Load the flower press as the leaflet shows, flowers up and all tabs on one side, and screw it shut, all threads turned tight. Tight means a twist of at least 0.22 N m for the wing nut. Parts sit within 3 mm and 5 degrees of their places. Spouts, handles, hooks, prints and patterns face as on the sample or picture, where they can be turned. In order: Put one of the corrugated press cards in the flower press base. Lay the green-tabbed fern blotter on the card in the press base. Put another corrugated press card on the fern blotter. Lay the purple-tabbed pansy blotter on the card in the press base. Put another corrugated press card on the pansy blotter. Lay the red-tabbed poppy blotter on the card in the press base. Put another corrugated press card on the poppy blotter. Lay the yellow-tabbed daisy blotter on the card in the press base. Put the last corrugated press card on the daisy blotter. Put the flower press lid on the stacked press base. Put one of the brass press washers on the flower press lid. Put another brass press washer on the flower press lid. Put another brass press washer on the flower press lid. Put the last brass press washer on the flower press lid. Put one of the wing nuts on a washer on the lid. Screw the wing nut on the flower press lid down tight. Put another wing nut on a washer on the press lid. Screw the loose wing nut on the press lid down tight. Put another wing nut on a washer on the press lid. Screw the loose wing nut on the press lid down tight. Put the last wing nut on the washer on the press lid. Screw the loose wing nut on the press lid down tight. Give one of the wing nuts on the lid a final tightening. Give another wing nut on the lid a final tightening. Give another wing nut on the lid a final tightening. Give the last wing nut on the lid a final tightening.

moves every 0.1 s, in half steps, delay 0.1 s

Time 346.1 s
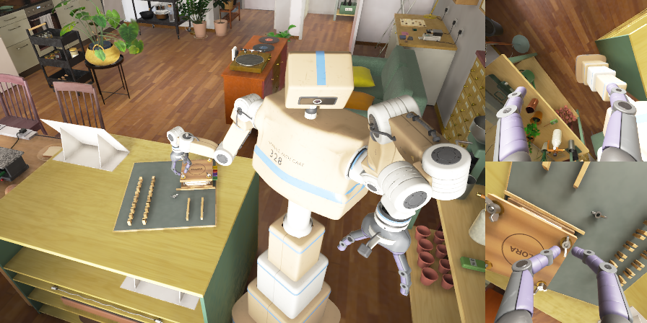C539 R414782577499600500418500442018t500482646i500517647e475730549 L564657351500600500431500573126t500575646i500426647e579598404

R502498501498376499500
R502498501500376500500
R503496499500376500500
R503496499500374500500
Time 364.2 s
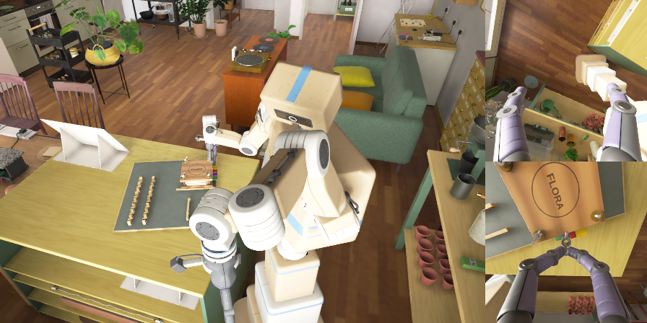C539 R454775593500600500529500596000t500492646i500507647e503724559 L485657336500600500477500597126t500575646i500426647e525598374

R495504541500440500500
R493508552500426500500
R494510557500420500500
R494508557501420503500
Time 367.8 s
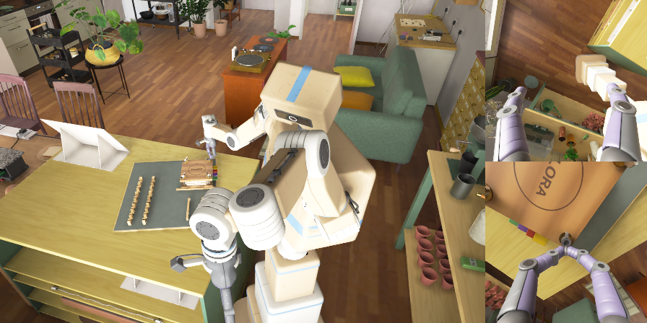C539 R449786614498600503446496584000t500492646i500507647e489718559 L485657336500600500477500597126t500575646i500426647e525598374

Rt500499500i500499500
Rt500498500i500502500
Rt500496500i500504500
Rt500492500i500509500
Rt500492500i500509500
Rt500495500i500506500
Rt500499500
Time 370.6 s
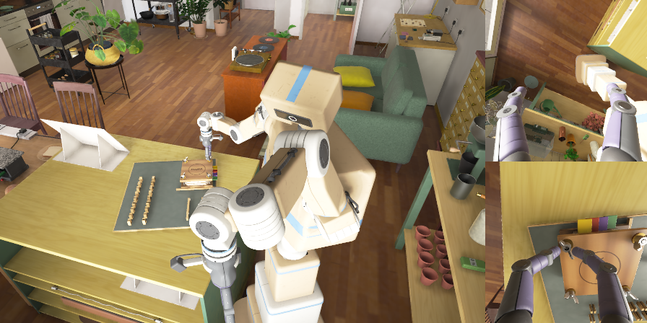C539 R446785612501600500490500400018t500483646i500517647e493714568 L485657336500600500477500597126t500575646i500426647e525598374

R502504497500626500500
R504498498500626500500
R504498498501628498500
R501496498501628498500
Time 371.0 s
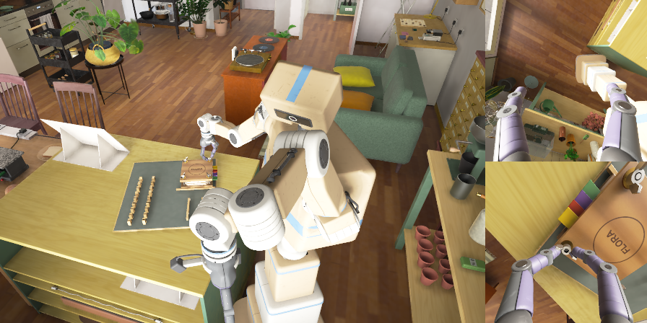C539 R446786612500600499419499442019t500483646i500518647e492716564 L485657336500600500477500597126t500575646i500426647e525598374

R501496498501628498500
R503498499502626501500
R503498499502626501500
R504496498500626500500i500499499
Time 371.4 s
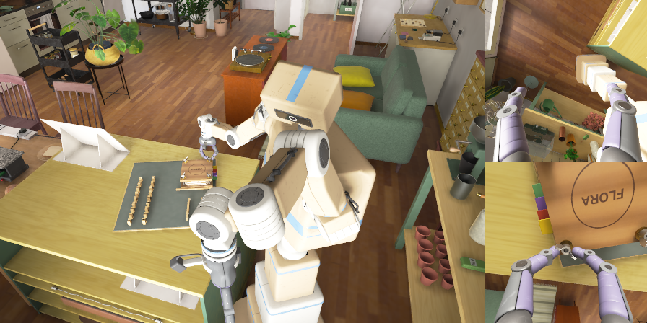C539 R446786612499600499404500528019t500482646i500518647e489716561 L485657336500600500477500597126t500575646i500426647e525598375

R503496499501626498500
R503496499501626498500
R503496499501628498500i500498500
R504496498500628500500
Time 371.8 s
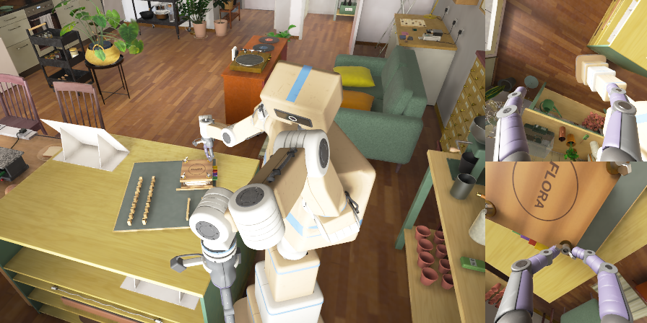C539 R446786612500600500462500593019t500482646i500517646e484713561 L485657336500600500477500597126t500575646i500426647e525598374

R504496498500624500500
R504496498501596498500
R502496497501550498500
hold
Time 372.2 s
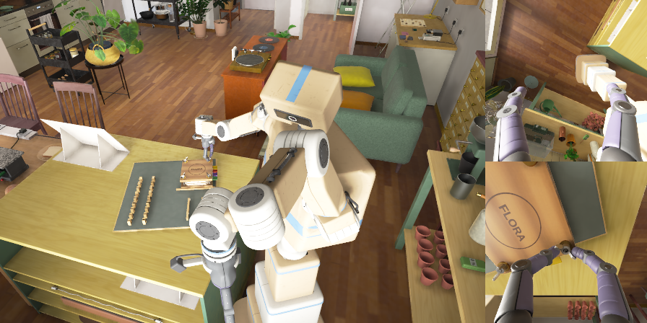C539 R446786612500600500537500593019t500482646i500517647e478707562 L485657336500600500477500597126t500575646i500426647e525598375

Rt500501500
hold
Rt500502500
hold
L504500498
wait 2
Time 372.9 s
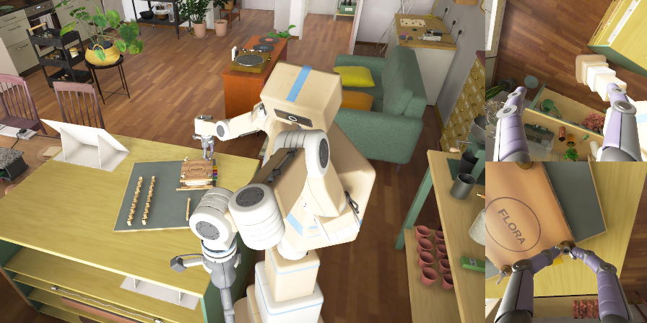C539 R446786612500600500539500592018t500483646i500517647e478707562 L485657336500600500477500597126t500575646i500426647e525598374

R503488499500450500500
R503478499500400500500
R502474497499376502500
R502478497499376502500t500499500i500501500
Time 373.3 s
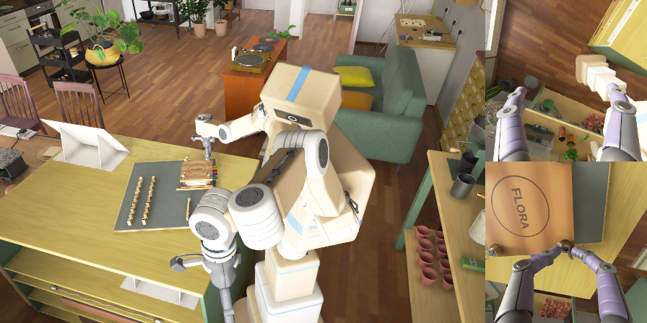C539 R446784612500600500495500600016t500484646i500516647e480709561 L485657336500600500477500597126t500575646i500426647e525598375

R504482498500374500500
R504486498500372500500
R503490499499376502500
R503494499499374502500
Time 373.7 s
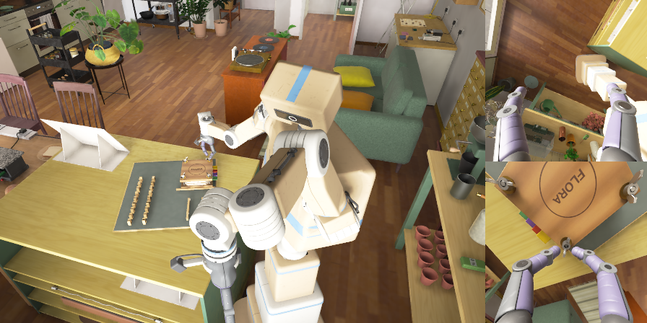C539 R446781612500600500419500559018t500483646i500517647e487715561 L485657336500600500477500597126t500575646i500426647e525598375

R503496499499374502500
R503496499500376500500
R503496499500374500500
R504496498500372500500
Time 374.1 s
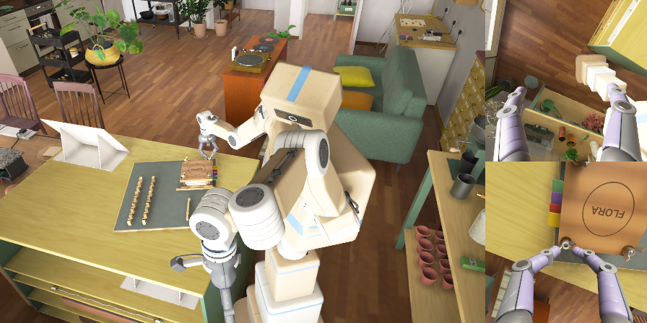C539 R446781612501600500403501474018t500483646i500517647e491717561 L485657336500600500477500597126t500575646i500426647e525598374

R503496499499374502500
R501498498499376502500
R501508498499374502500e503490515
R502520497500390500500e502490517
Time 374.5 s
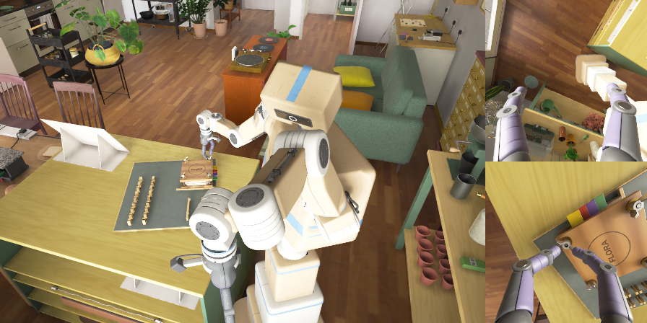C539 R446781612501600500460500408018t500483646i500517647e492717564 L485657336500600500477500597126t500575646i500426647e525598374

R504522498500472500500e499496506
R504518498500564500500
R504508498499614502500
R502500497500626500500
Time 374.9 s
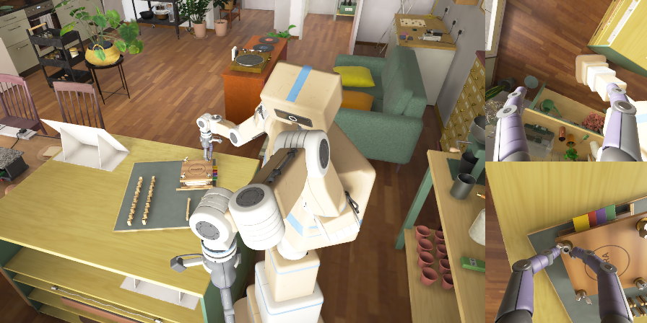C539 R446786612501600500462500408018t500482646i500517647e492716565 L485657336500600500477500597126t500575646i500426647e525598374

R502496497500626500500
R502498497500626500500
R504498498500628500500
R504496498501626498500
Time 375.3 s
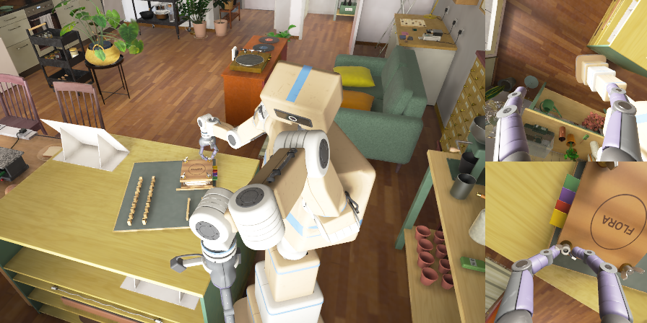C539 R446786612500600499404499473019t500482646i500517647e490717562 L485657336500600500477500597126t500575646i500426647e525598374

R502496497501626498500t500501499i500499500
R501498498501628498500
R501496498500624500500e465474500
R503496499500626500500
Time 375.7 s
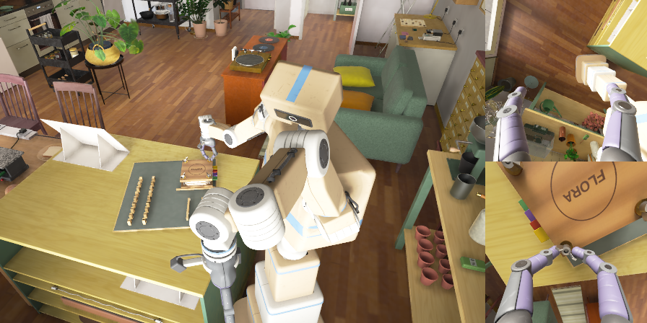C539 R446787612500600499418500558018t500482646i500517647e486715561 L485657336500600500477500597126t500575646i500426647e525598374

R504496498501628498500
R501496498501628498500t500501500
R501496498501628498500
R503494499500610500500
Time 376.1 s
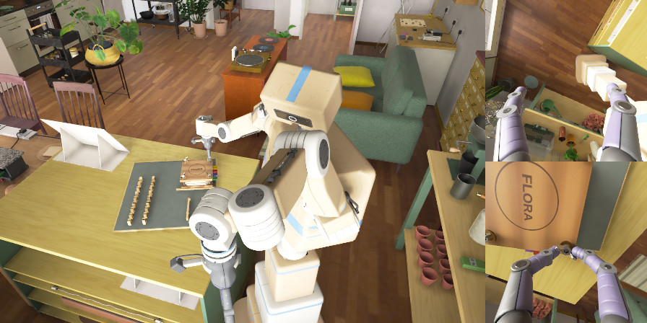C539 R446787612500600500495500600018t500483646i500517647e479709562 L485657336500600500477500597126t500575646i500426647e525598374

R503486499500526500500
R503478499502434501500
R504474498503384499500
R502476497500372500500
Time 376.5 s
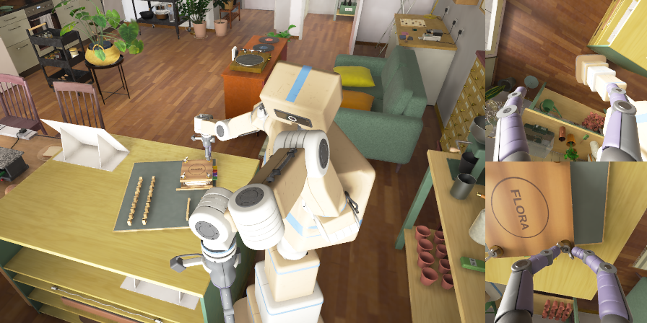C539 R446784612499600500496500600018t500483646i500517647e478707562 L485657336500600500477500597126t500575646i500426647e525598374

R504482498500372500500
R504486498500374500500
R504492498500376500500
R504494498500374500500t500499500
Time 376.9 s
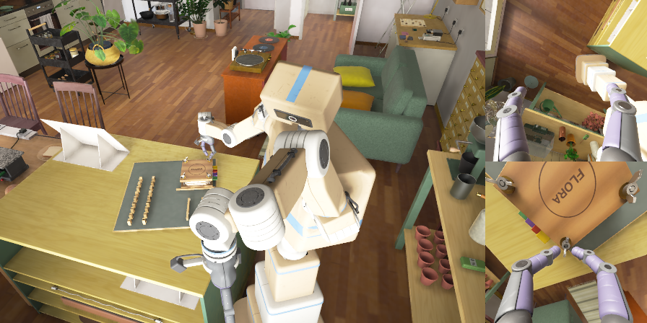C539 R446781612500600500419500559017t500483646i500517647e484714561 L485657336500600500477500597126t500575646i500426647e525598374

R503496499499374502500
R503496499499376502500
R503496499500376500500
R503496499500374500500
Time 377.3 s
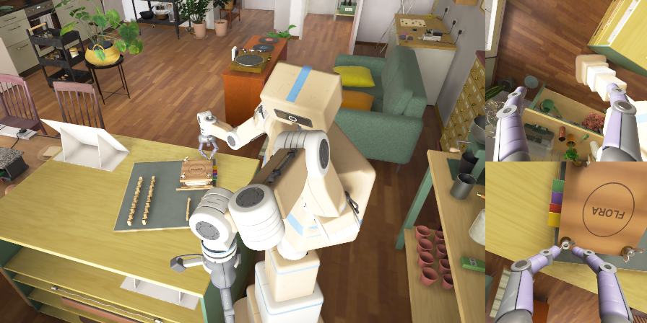C539 R446781612500600500403500474018t500482646i500517647e489717561 L485657336500600500477500597126t500575646i500426647e525598374

R501496498500372500500
R504500498499376502500
R503510499499374502500
R503518499499386502500
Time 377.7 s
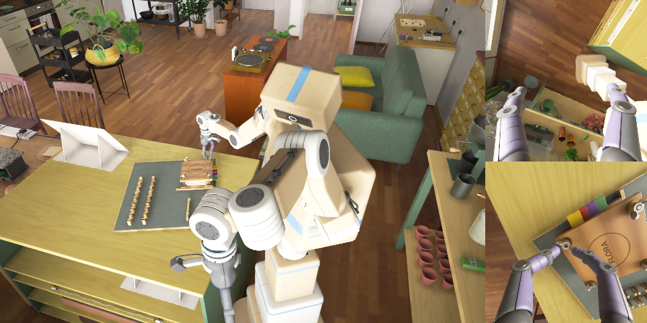C539 R446782612500600500461500408018t500482646i500517647e492717562 L485657336500600500477500597126t500575646i500426647e525598374

R502514497500424500500
R502502497500470500500
hold
hold
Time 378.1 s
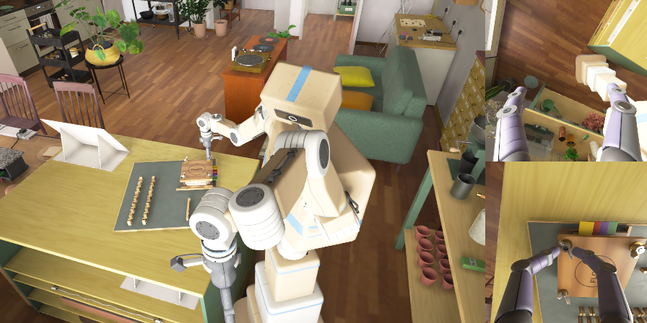C539 R446784612501600500505500400018t500482646i500517647e493716565 L485657336500600500477500597126t500575646i500426647e525598374

R503504499500550500500
R504512500500600500500
R504508500500624500500
R503500499502628501500
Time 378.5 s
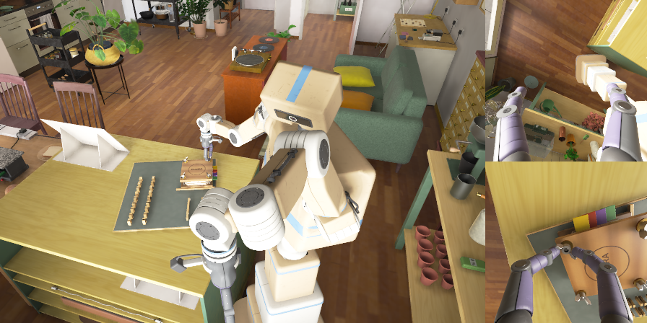C539 R446786612501600499461500408019t500482646i500517647e492716565 L485657336500600500477500597126t500575646i500426647e525598374

R501496498502626501500t500501500
R502498497500626500500e476494486
R503498499500624500500
R503496499501626498500
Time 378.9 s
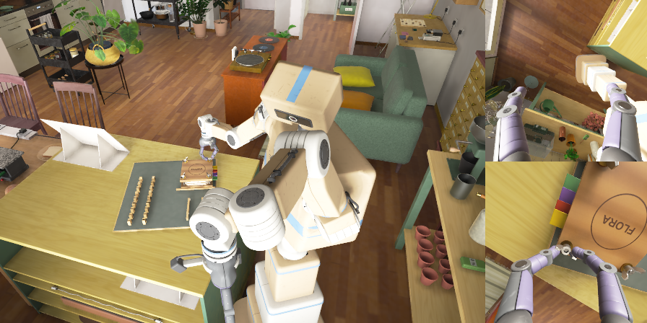C539 R446786612499600499404499473019t500482646i500517647e489717561 L485657336500600500477500597126t500575646i500426647e525598374

R503496499501626498500
R503496499501624498500
R503496499500626500500t500502500
R503496499500624500500
